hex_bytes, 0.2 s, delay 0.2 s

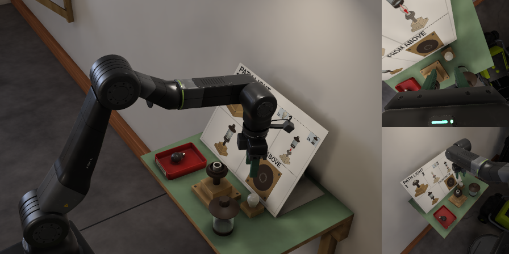R 172 1004 1091, -1 100 0, 11 1 -99, 44. Camera 1167, 0 62 78, 100 0 0

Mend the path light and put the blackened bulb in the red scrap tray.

80280595A8008008009A9
